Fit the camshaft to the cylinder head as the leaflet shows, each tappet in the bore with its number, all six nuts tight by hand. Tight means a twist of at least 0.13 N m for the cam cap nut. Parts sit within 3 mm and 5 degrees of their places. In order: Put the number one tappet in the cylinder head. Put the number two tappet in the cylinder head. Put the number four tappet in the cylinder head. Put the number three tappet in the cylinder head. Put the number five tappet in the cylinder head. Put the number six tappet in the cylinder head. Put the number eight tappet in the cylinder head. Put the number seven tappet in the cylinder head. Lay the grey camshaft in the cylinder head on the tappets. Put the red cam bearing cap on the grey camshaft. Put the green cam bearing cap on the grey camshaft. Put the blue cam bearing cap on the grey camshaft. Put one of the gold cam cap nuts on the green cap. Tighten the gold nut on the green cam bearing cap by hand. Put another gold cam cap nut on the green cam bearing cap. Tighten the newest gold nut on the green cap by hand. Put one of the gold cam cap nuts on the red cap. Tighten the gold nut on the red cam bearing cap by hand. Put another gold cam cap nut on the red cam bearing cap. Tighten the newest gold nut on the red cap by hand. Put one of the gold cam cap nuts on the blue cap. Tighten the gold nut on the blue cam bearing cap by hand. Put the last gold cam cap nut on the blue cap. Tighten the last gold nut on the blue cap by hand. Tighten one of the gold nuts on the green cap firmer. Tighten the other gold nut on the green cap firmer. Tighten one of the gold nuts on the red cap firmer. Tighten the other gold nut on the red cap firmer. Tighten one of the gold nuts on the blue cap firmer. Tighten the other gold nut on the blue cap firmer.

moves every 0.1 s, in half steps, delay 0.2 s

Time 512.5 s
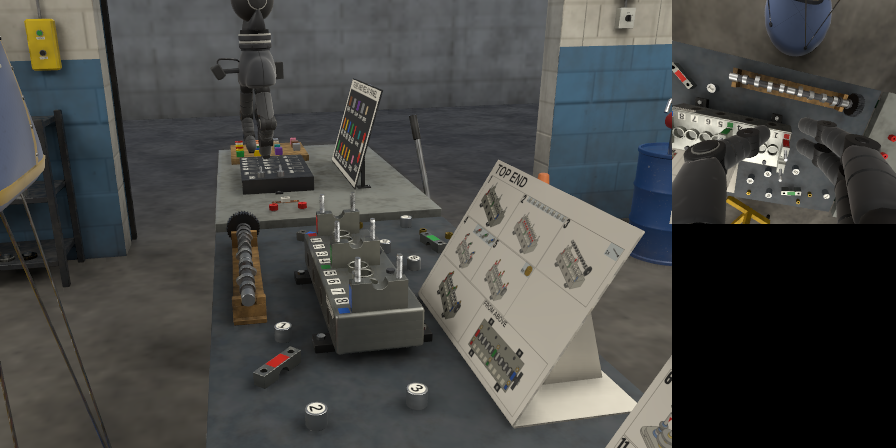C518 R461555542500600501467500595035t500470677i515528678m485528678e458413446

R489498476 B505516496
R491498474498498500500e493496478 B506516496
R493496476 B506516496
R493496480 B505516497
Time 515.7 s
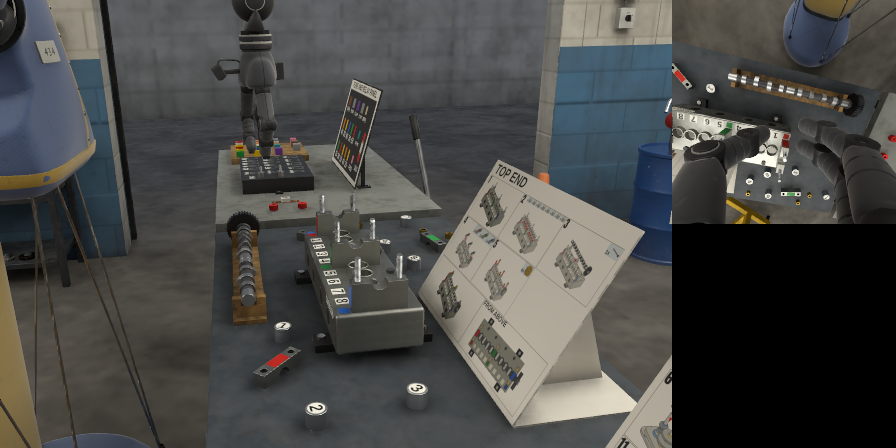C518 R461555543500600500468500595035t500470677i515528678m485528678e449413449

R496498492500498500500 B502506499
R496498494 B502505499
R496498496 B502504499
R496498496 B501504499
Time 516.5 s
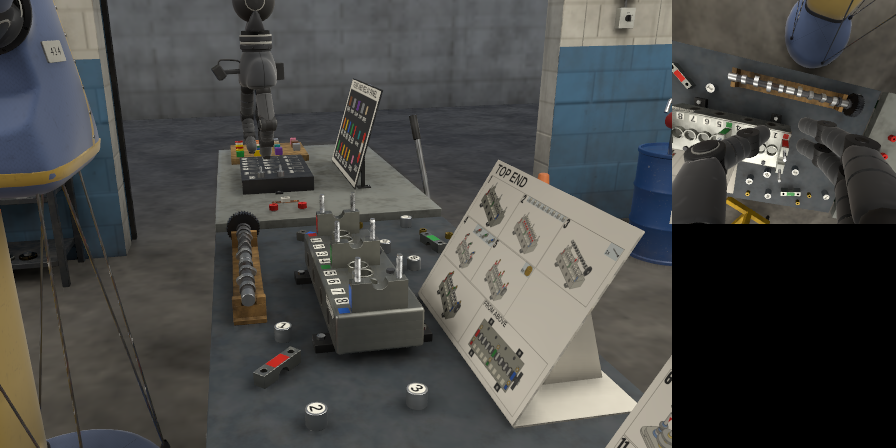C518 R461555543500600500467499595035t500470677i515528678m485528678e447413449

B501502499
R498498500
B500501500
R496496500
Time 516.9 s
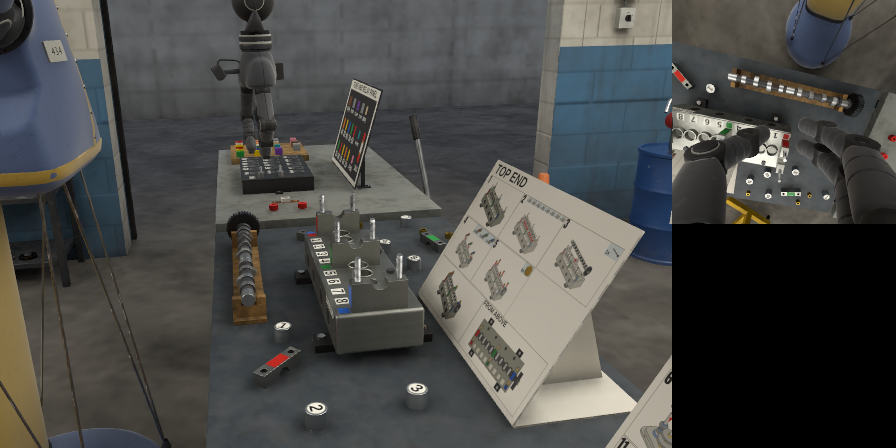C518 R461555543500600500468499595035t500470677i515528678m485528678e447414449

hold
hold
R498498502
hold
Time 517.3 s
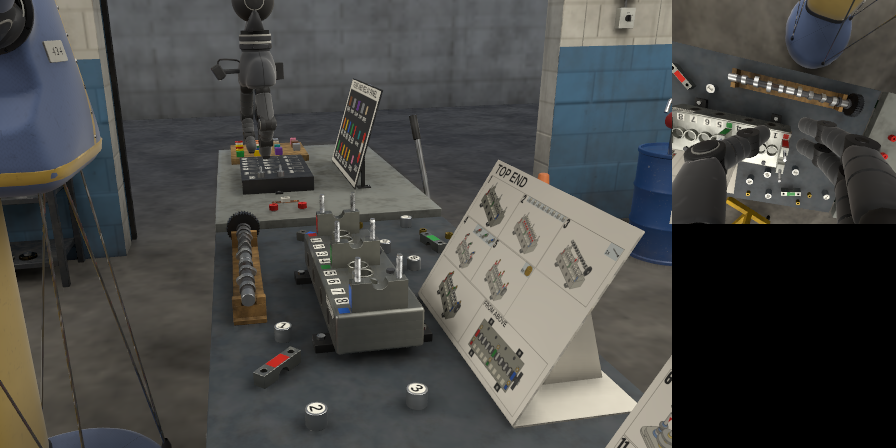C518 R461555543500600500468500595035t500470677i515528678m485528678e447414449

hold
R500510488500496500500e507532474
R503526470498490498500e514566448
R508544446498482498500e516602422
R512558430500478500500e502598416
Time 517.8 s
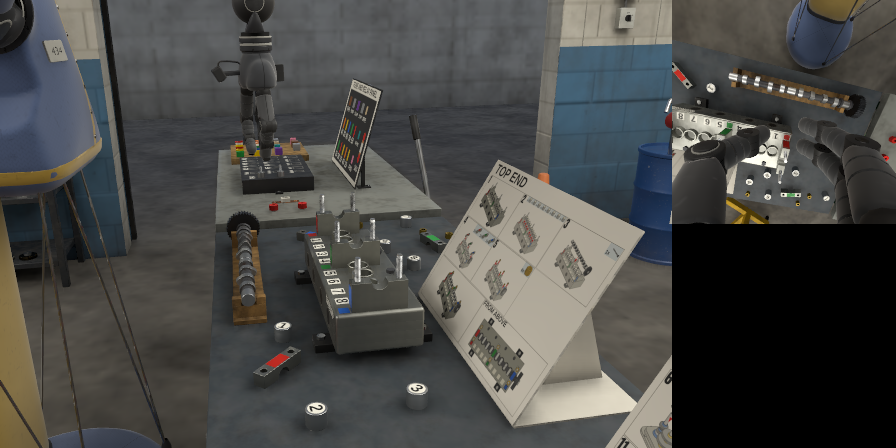C518 R461557541500600500466500594036t500470677i515528678m485528678e447415447

R512564422500476500500e490584422
R512566422498474498500e483590414
R512566422498474498500e478594419
R512568420498474498500e470578425
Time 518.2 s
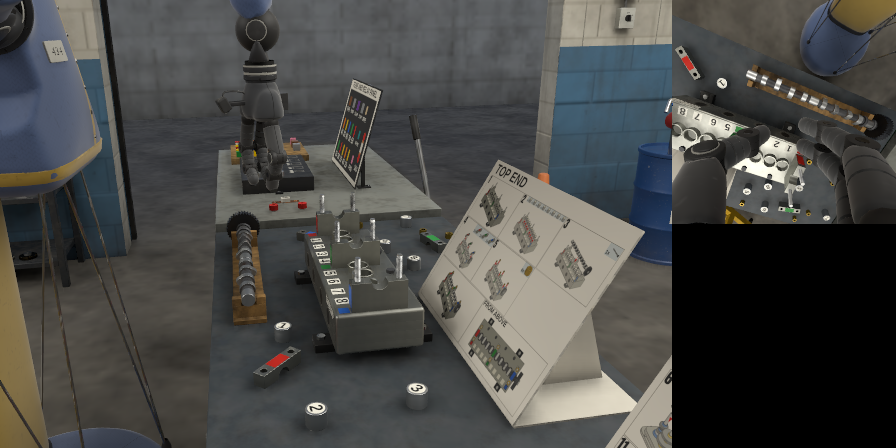C518 R464569526499600500451499587036t500470677i515528678m485528678e448434431

R514568420498474498500e464580423
R514568420498474498500e460590423
R514568420498474498500e456576431
R514568420500474498500e452558441
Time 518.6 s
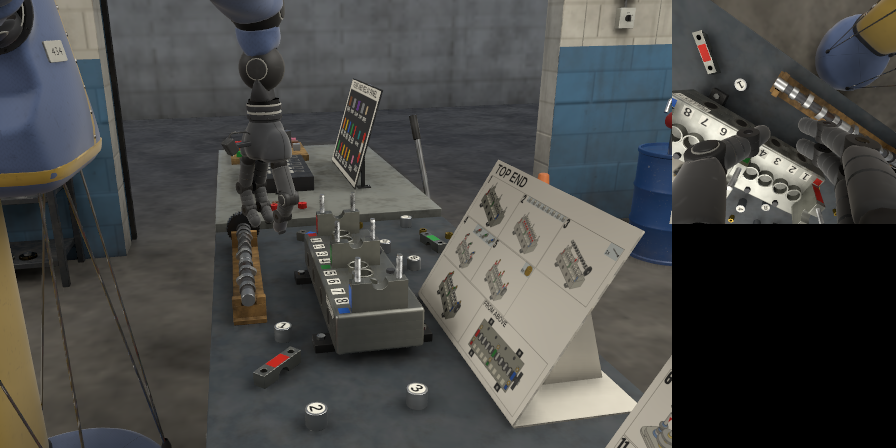C518 R467584509499600500435499576036t500470677i515528678m485528678e442452415

R512566422500474498500
R512564424498474498500
R512556432498478498500e457560455
R508546444498482498500e455570453
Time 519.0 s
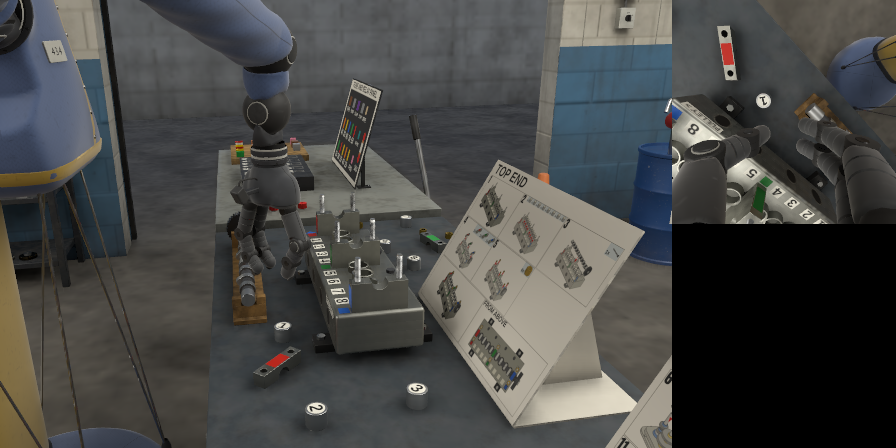C518 R471599491499600500421499562036t500470677i515528678m485528678e433465403

R505532458500486498500e461564465
R503520472498492498500e475538479
R502508490498496498500
hold
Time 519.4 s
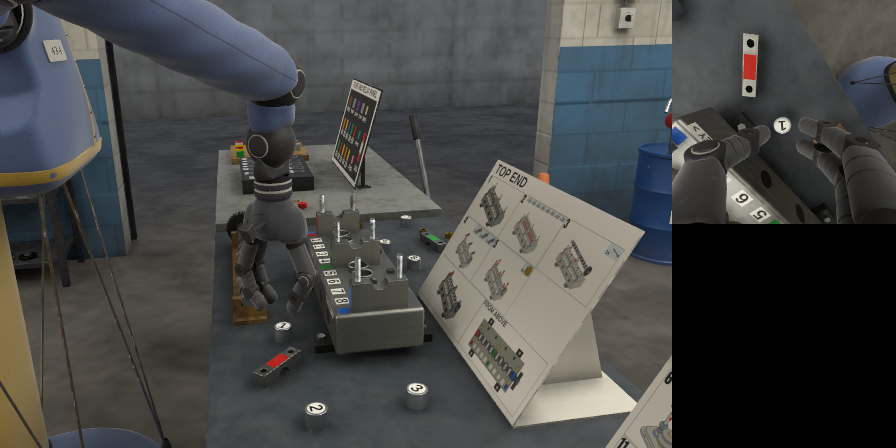C518 R473609480499600500414499551036t500470677i515528678m485528678e425477394

R498496502
hold
R498500502
R498510504
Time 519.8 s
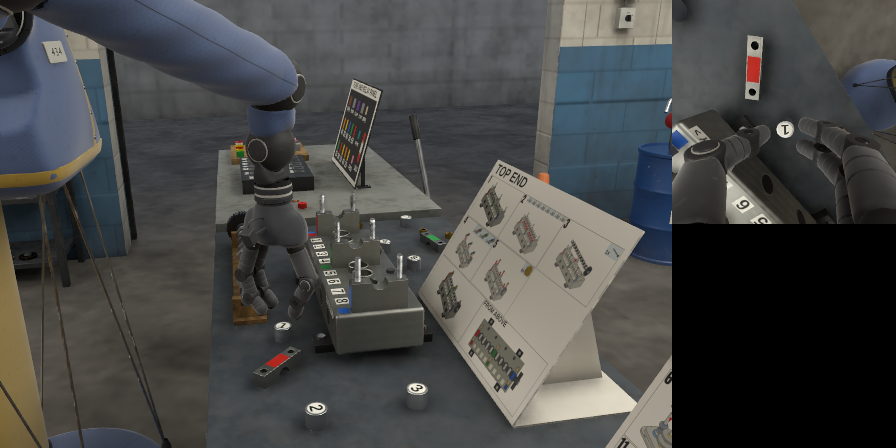C518 R473610479500600499414500550036t500470677i515528678m485528678e424479394

R500522506502500500500
R502532506
R500536506
R498530504
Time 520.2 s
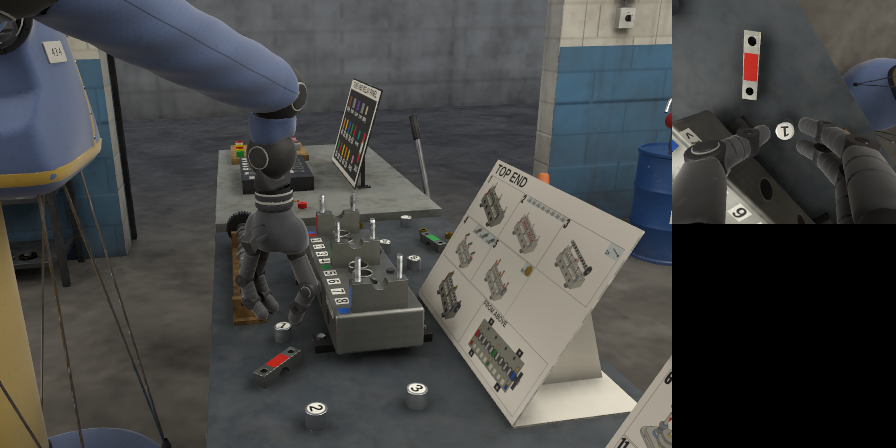C518 R473613479500600500414500550036t500470677i515528678m485528678e425481394

R496522502
hold
R498500502
hold
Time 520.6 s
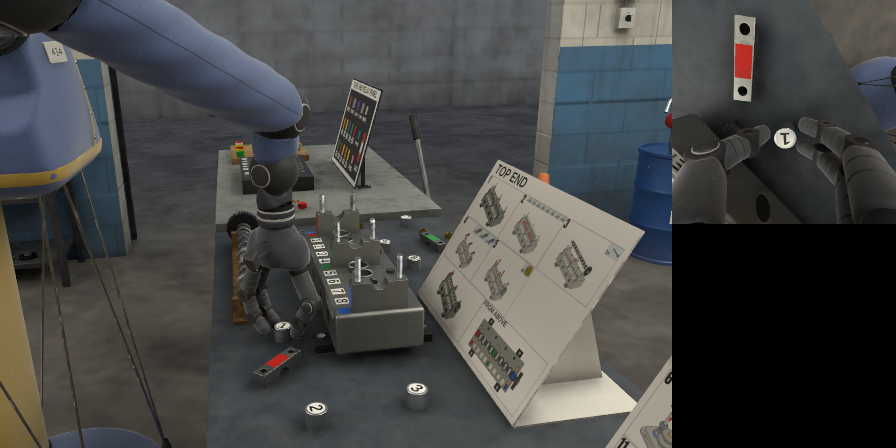C518 R473620480500600500414500550036t500470677i515528678m485528678e427484395

Rt500506500i500495500m500495500
hold
Rt500506500i500495500m500495500
Rt500506500i500495500m500495500
Ri500495500m500499500
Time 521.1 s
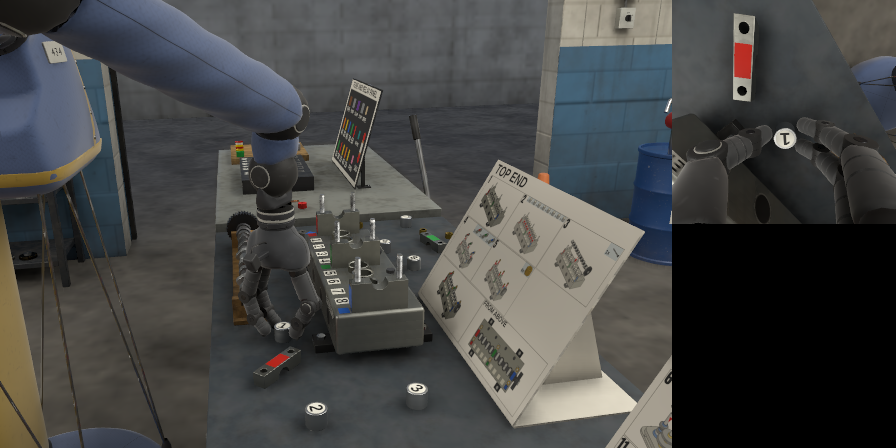C518 R473620480500600500414500550028t500474677i515525678m485525678e427484395

Rt500504498i500498499m500497499
Rt500506497i500497498m500494498
Rt500508496i500496498m500491497
R498486502
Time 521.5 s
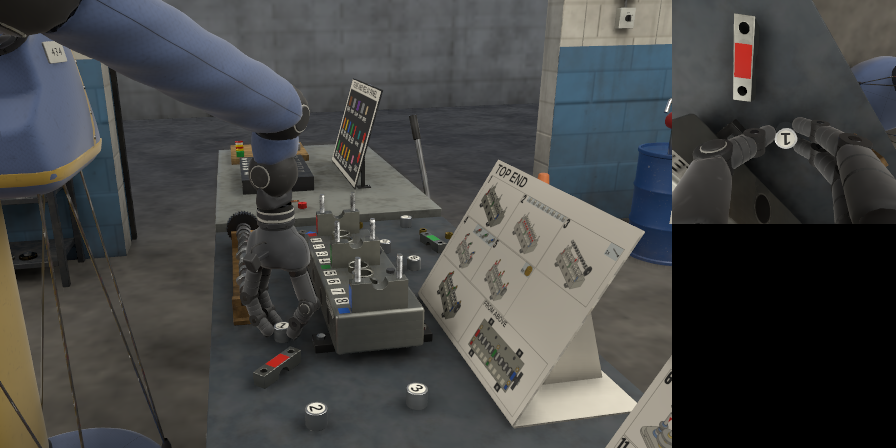C518 R473620480500600501414500550022t500478677i515520678m485524679e427484395

R498468502t500508497i500495499m500489497
R496444506
R494418514498496500500i500496499
R491408532498490500500t500509497m500489496
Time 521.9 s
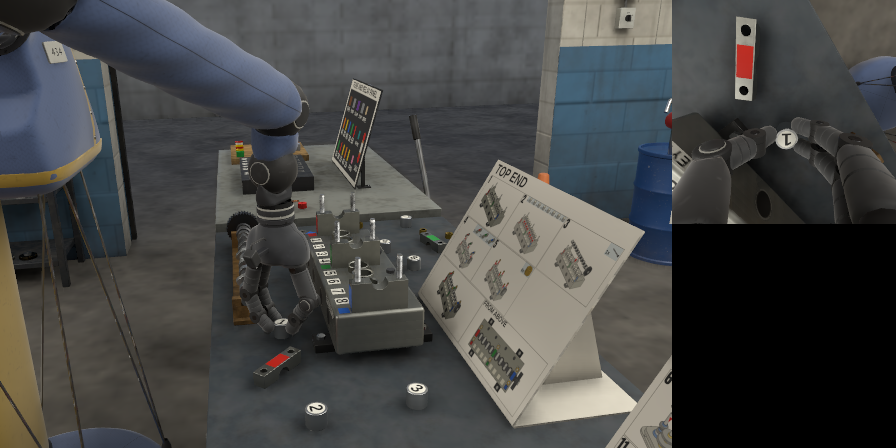C518 R473617480500600501414500550019t500479676i515518677m485524678e426483395

R486412554500484500500
R484432576500478500500
R489456594498472502500e568470554
R503474602498466502500e582470570
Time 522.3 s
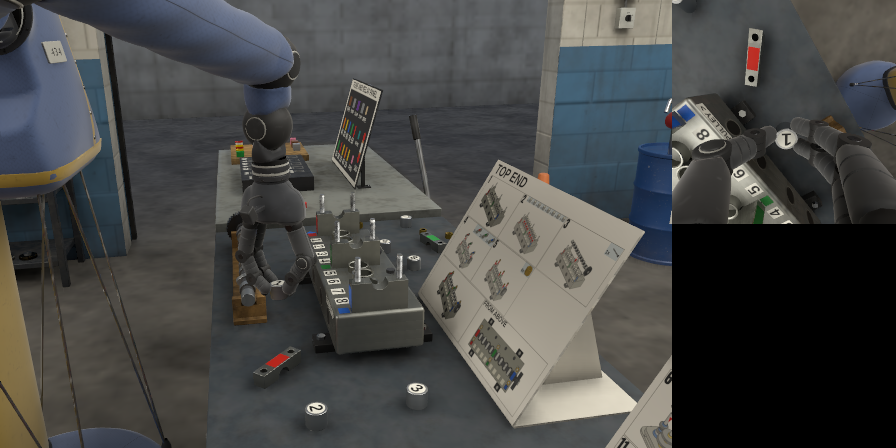C518 R472600486501600501411501545019t500479676i515518677m485523678e426477395

R521480605500464500500e582474578
R533480601500464500500e576480578
R543480597500462500500e570480578
R551480591500462500500t500505499i500499500m500492498
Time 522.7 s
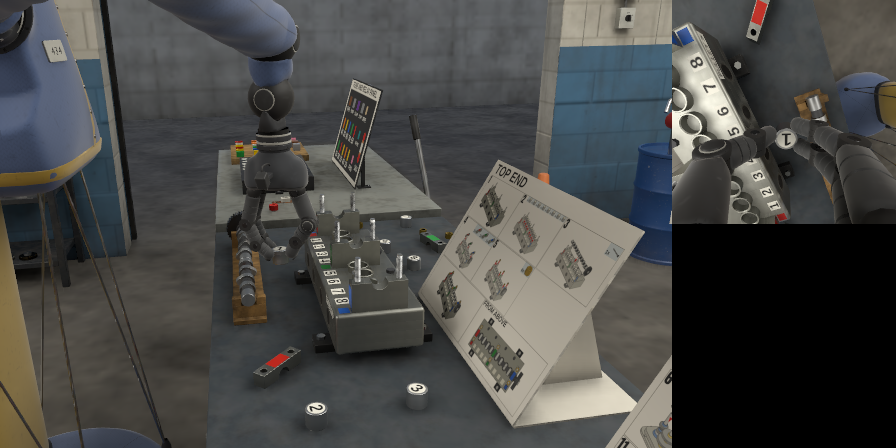C518 R473594506500600500403501523019t500479676i515518677m485523678e442470410

R557478590500464500500t500506498i500498499m500491497
R559478588502464500500t500507498m500490497
R561480586502466500500t500507498m500491497
R556484576500468498500e542486573
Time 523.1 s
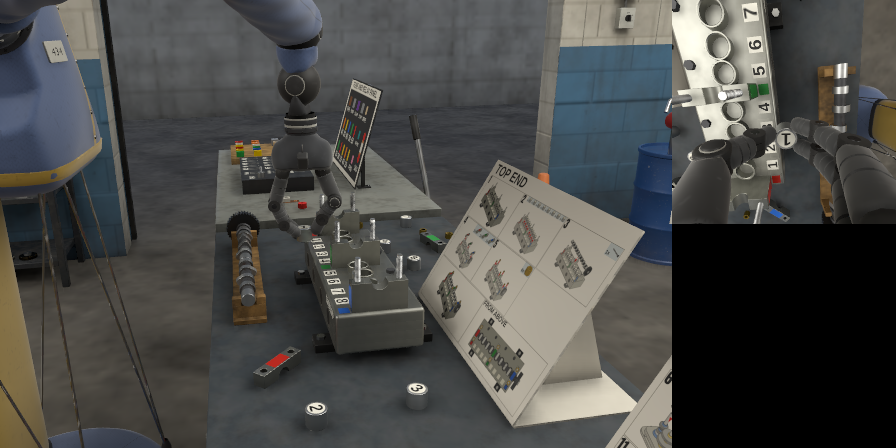C518 R483590526500600499400500496020t500479676i515518677m485523678e458466429

R548488567500472498500t500508497m500490497e534486563
R533496549500480498500t500509497i500497499
R521506531500488498500m500489497
R510510516502494498500t500508497m500490497
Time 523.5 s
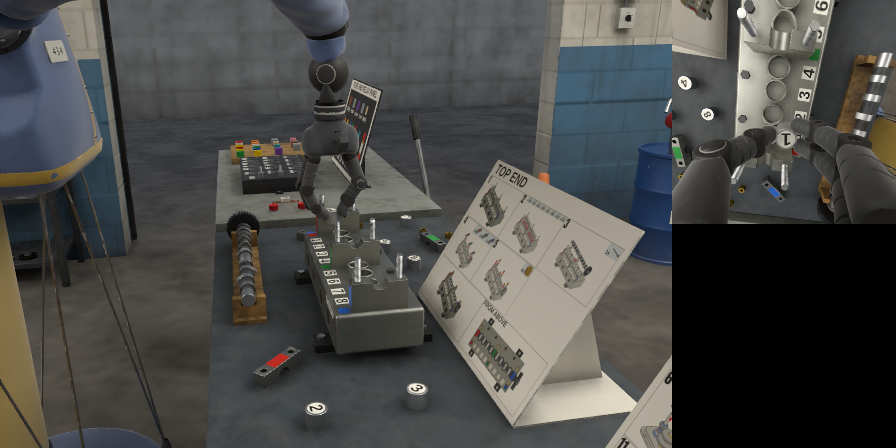C518 R496587542499600500404499472019t500479676i515518677m485523678e467463445

Rt500505498i500499500m500491497
hold
hold
Rt500506498
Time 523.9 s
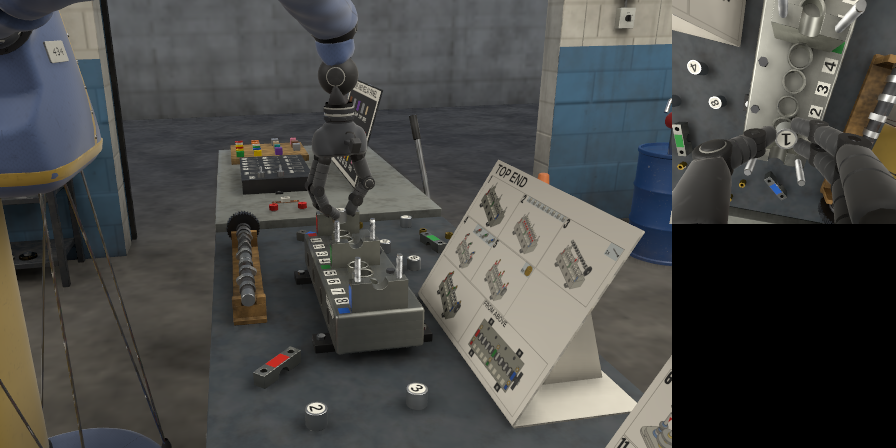C518 R499589546500600500406500466019t500479676i515518677m485523678e469464449

hold
R498498504t500507497m500493498
R500502508
R500504510500498500500
R500504510
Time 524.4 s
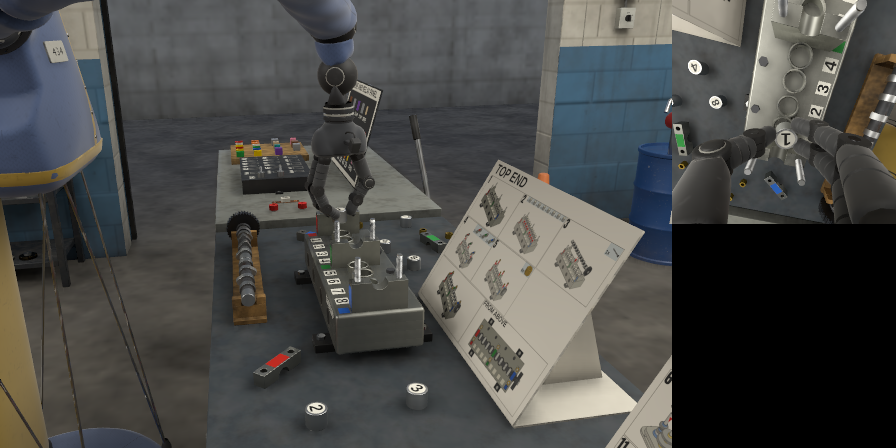C518 R499589547500600500406500467020t500479676i515518677m485523678e469464449

R500504508
R498506506
R498508502
R498508502
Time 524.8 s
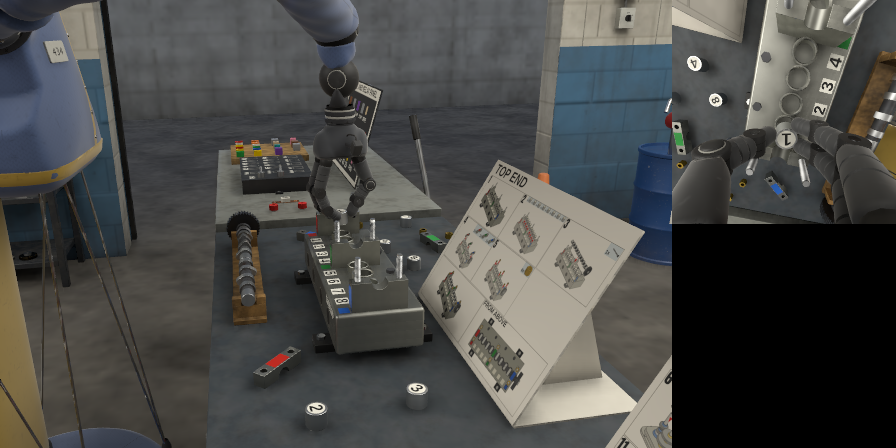C518 R500591548500600500406500466019t500479676i515518677m485524678e470465451

R498508502
R496508502
R496510502
R498510502
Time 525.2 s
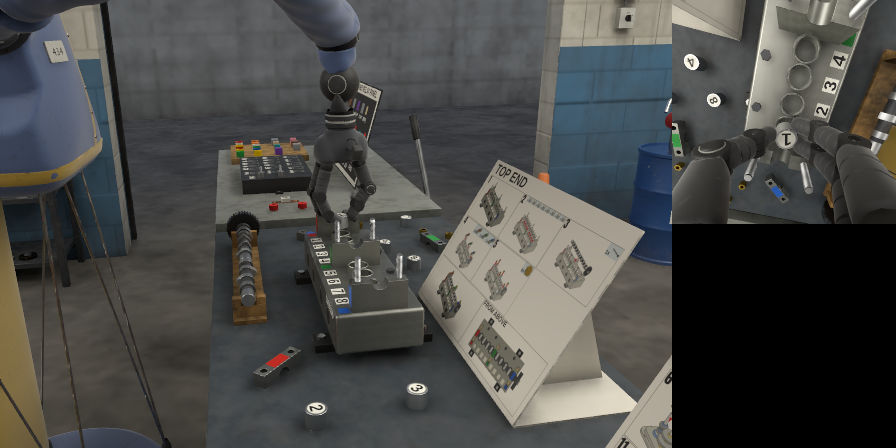C518 R500593548500600501406500466019t500479676i515518677m485524678e471466451

R498508500498500500500
R498508500
R498508502
R498508502
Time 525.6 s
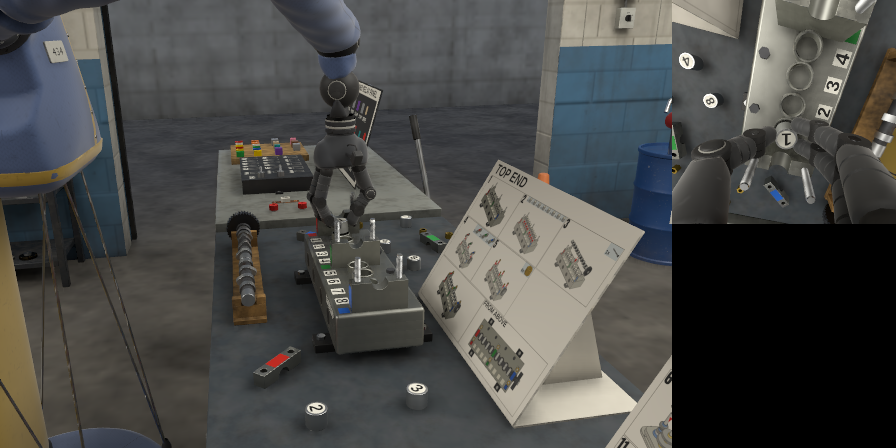C518 R500596548500600500406500466019t500479676i515518677m485524678e471468452

R498508502
R498508502
R498506502
Rt500507498i500498499
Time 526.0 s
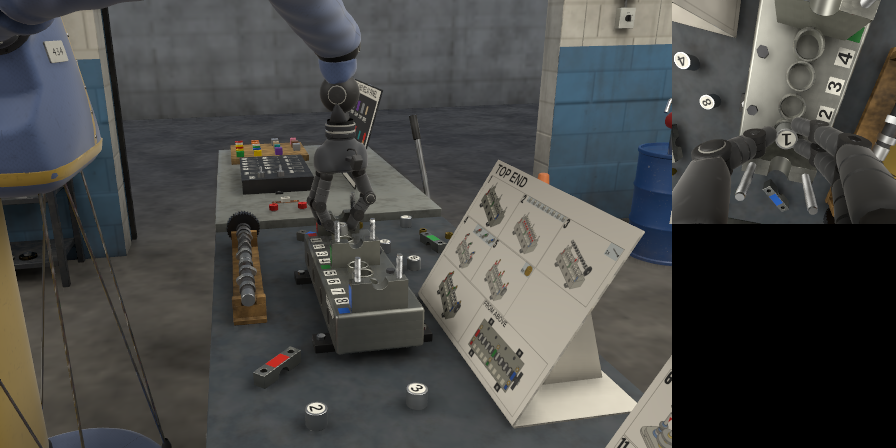C518 R499598548500600500406500466019t500479676i515518677m485524678e472469452

Rt500508498i500497500m500491498
R498498502i500497499m500491497
hold
Rt500508497
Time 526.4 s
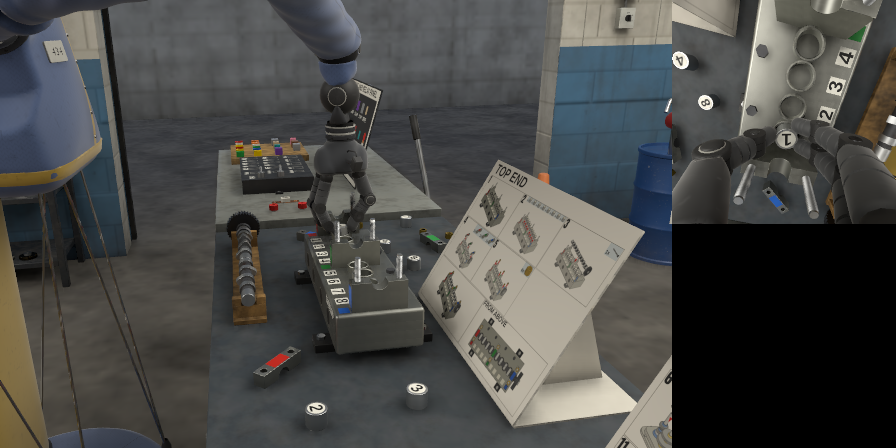C518 R499599548500600499406500466019t500479676i515518676m485524678e472470453

hold
hold
Rt500504499i500498500m500495499
Rt500501500i500499500m500499500
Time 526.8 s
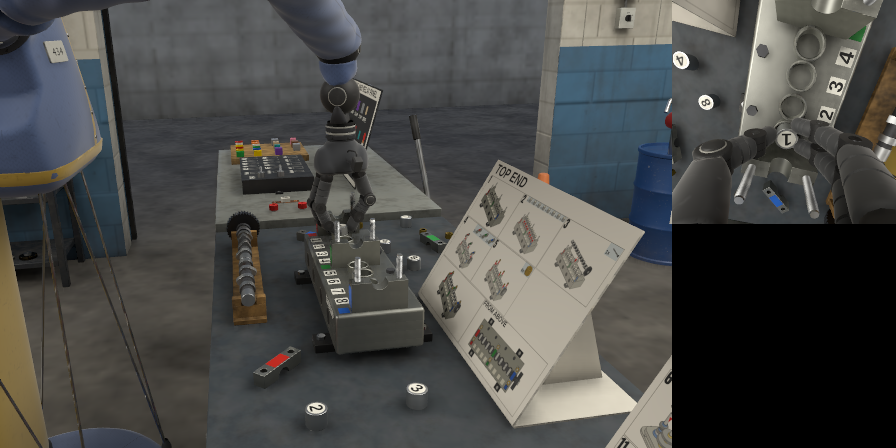C518 R500599548500600500406500466019t500480676i515518676m485524678e472470453

Rt500498500i500501500m500501500
Rt500497500i500503500m500503500
hold
hold
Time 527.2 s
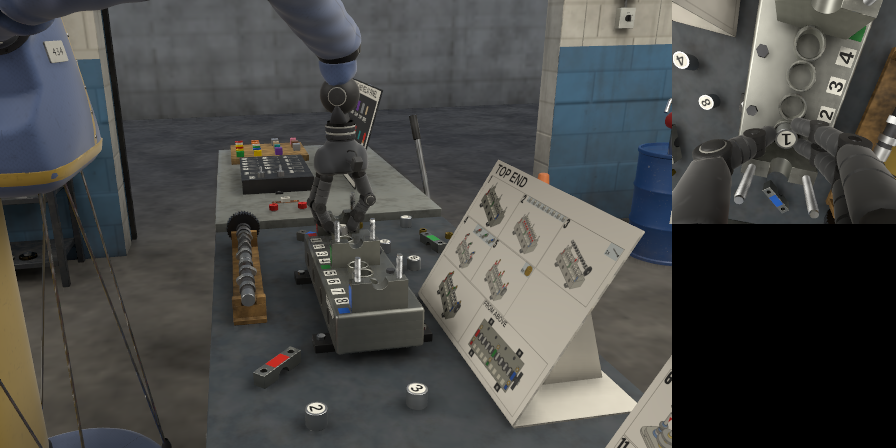C518 R500598548500600500406500466021t500478677i515518676m485525679e472470453

R496488500t500495500i500507501m500503500
R494470496t500495500i500510502m500501500
R481456481i500507501m500501499
R463452457500502500500t500498500i500503501
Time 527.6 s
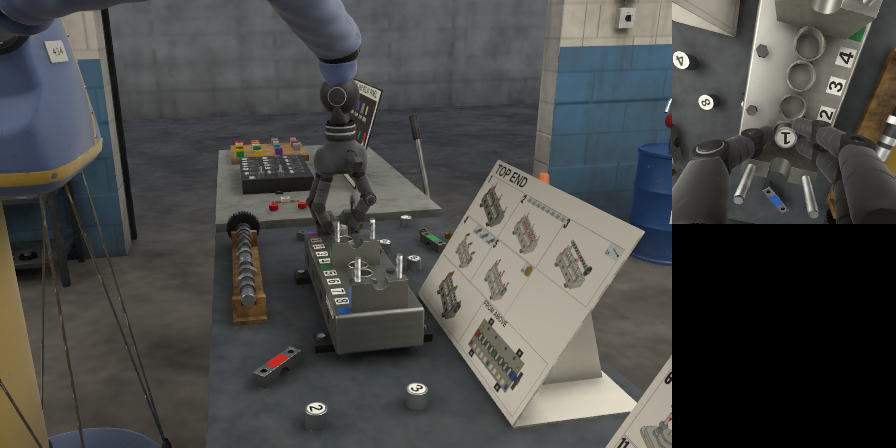C518 R499598548500600500406500466027t500475676i515521676m485527679e472469452

R444462436500504500500t500499500
R434480422500504500500e449492415
R432498416
R433508414500504502500
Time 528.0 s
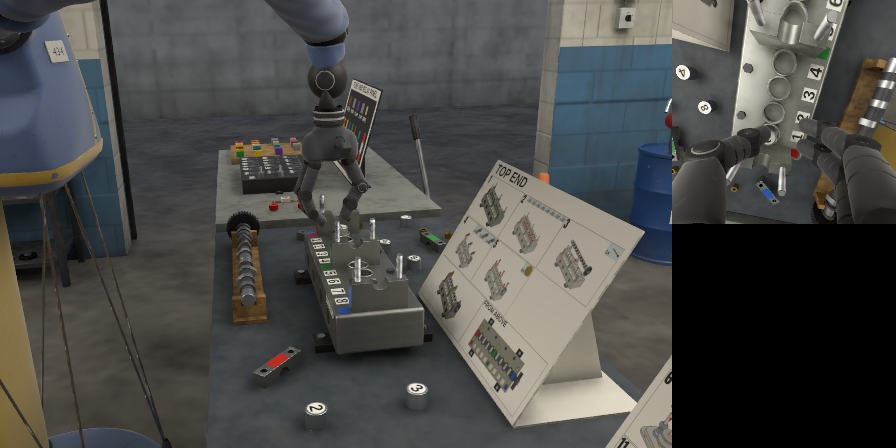C518 R493590540501600500406500467035t500471677i515528678m485528678e466465442

R441512412
R453514405498504502500e431516410
R465514401498504500500e425516412
R475514397498504500500e419522412
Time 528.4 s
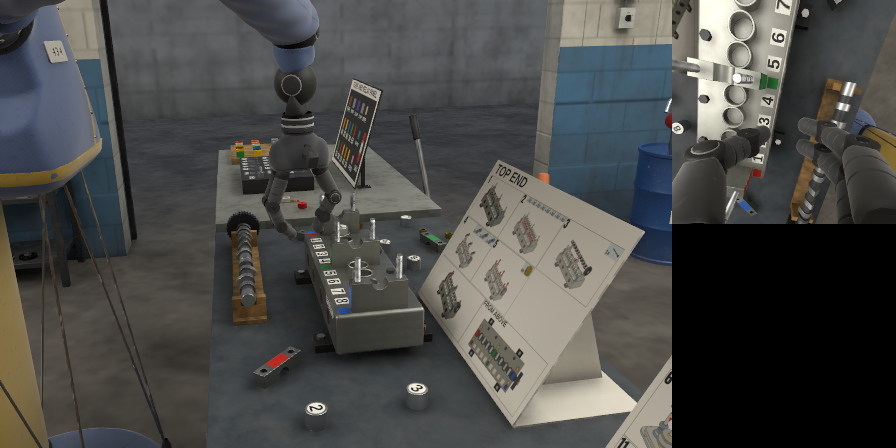C518 R479591521500600501405501469035t500471677i515528678m485528678e453467422

R485514394498504502500i500501500e418526416
R495516394498506502500e418526424
R503516396e418524430
R509514396498504500500e420524438
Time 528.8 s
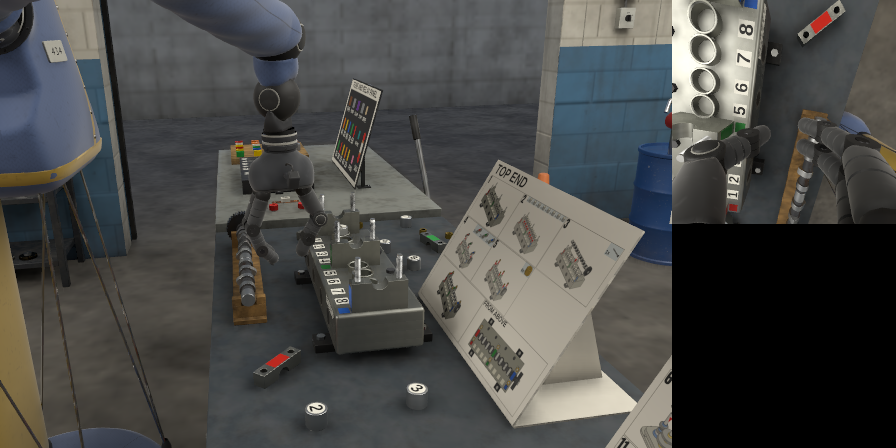C518 R474594499500600500404500472035t500471677i515528678m485528678e437471404

R513512394498504498500e422522446
R517514395498506498500e429524454
R521514395e433522458
R525514397498504500500e443522466
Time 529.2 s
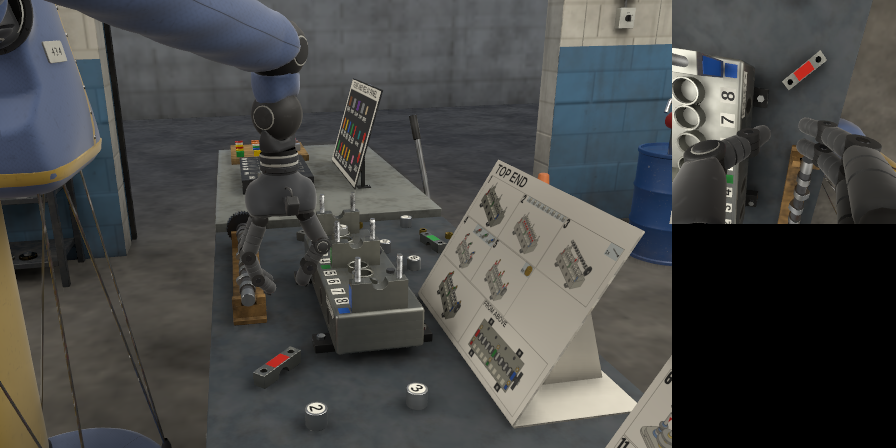C518 R476598476500600500403500475035t500471677i515528678m485528678e420475391

R527512397498504500500e449518471
R527514399498504500500e453516475
R527512399498504498500e455516477
R527512399498504498500e468514485
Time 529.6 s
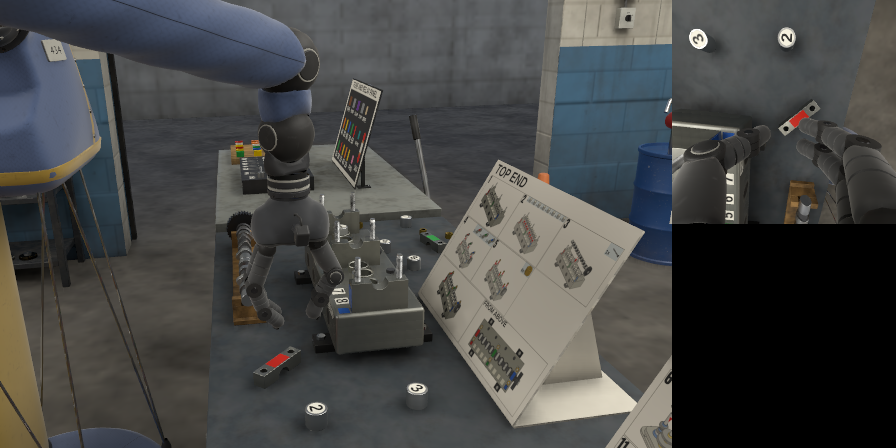C518 R482602453499600500402499478035t500471677i515528678m485528678e407480384

R525512405498504498500e476510489
R522516419498504498500e486510494
R514516442
R509516466498502498500
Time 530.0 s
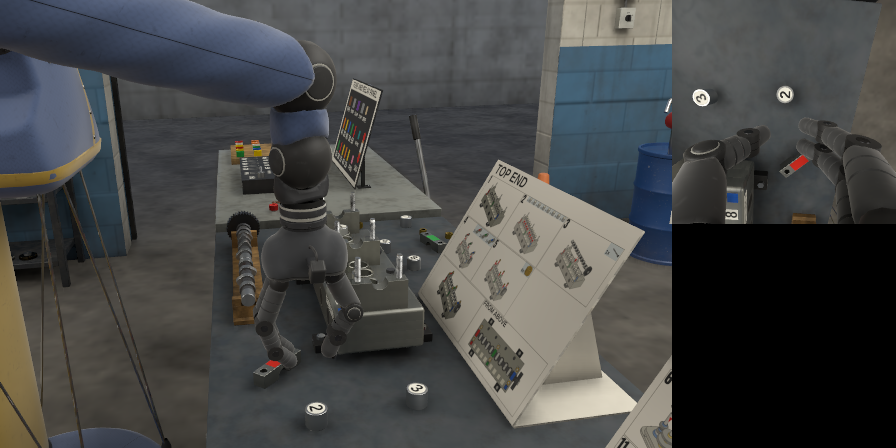C518 R488605432500600501402500481035t500471677i515528678m485528678e399482380

R506512484
R500506494
hold
R498496502500500500500
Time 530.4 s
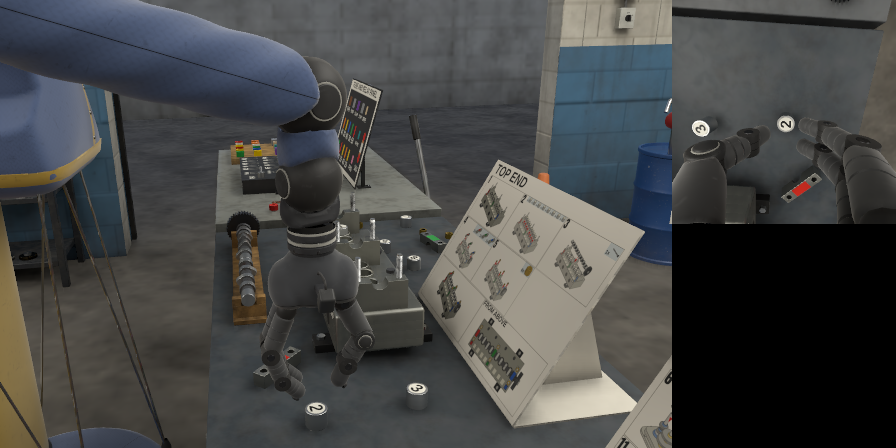C518 R491609422500600500402500483035t500471677i515528678m485528678e398483380

hold
hold
hold
hold
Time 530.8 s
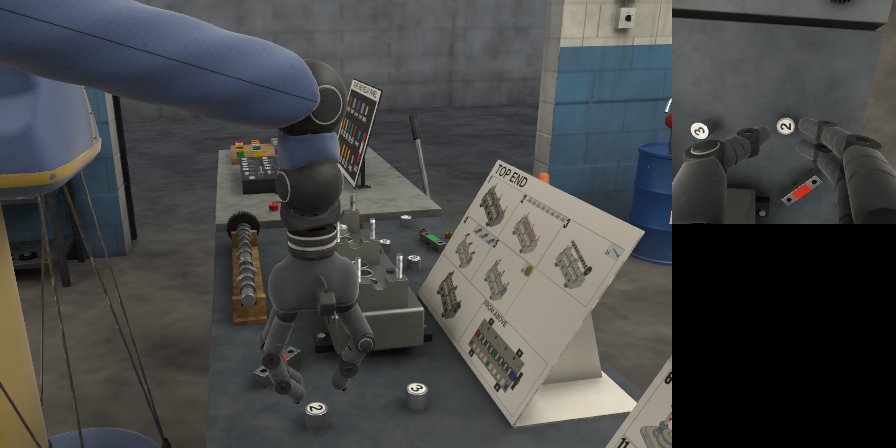C518 R491609422500600500402500483035t500471677i515528678m485528678e398484380

R498494504
hold
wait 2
R498512504
R498526506
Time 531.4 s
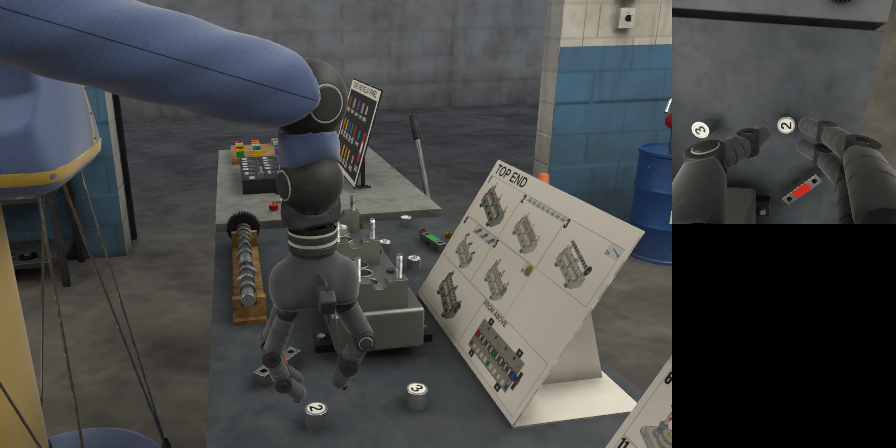C518 R491609422500600500402500483035t500471677i515528678m485528678e398484380

R498536506
R498536504e508522502
R496530502
R496522500
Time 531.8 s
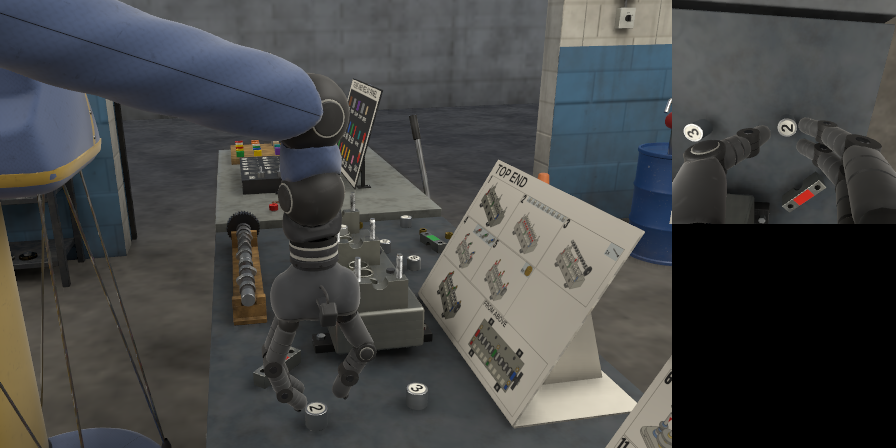C518 R491614423500600500402500483035t500471677i515528678m485528678e400484380

R498508502
hold
R498496502
Rt500504500i500496500m500496500
